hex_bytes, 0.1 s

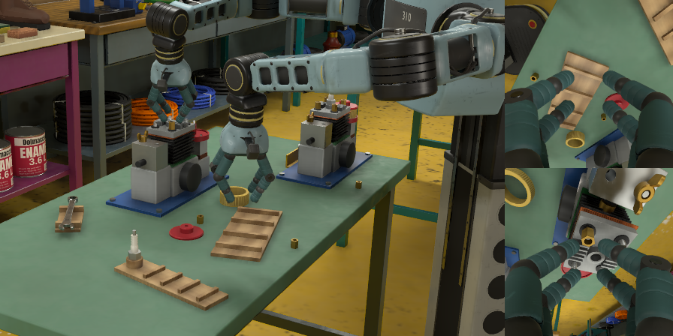R -159 456 1715, 3 96 29, -99 0 12, 18, tips 18 -17 131, 19 17 131, -19 17 131, -19 -17 131. L -3 502 1359, -4 99 11, -98 -2 -18, 28, tips 19 22 132, 19 -23 131, -19 -24 132, -19 24 132. Base. Camera 648, 1 32 95, 100 -3 0

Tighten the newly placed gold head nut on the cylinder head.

80F8317FF7467EF56ED6F8008008008008008008008008008008008007BB76B8547F87CD7D0CD28007F97F38007FC7F38008057F38008017F3800800800
